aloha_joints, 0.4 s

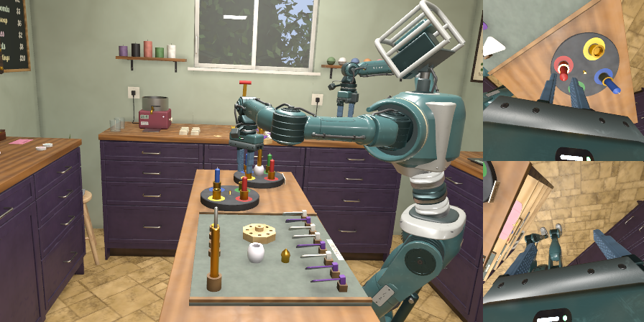R joints -22 128 34 113 -55 83 -141, 383 -291 1139, 0 0 -100, 0 -100 0, 110. L joints 95 56 -91 95 93 -93 125, 485 303 1016, 0 0 -100, 100 -6 0, 27. Torso joints 419. Base. Camera -249 1377 1368, 56 -80 -24, -81 -58 4
[1.649, 0.979, -1.583, 1.655, 1.615, -1.620, 2.185, 0.24, -0.377, 2.239, 0.592, 1.966, -0.958, 1.443, -2.464, 1.00, 0.419, 0.000, 0.000, 0.000]

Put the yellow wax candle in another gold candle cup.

[1.660, 1.180, -1.548, 1.683, 1.618, -1.678, 2.015, 0.32, -0.378, 2.239, 0.592, 1.965, -0.958, 1.442, -2.464, 1.00, 0.419, 0.000, 0.000, 0.000]
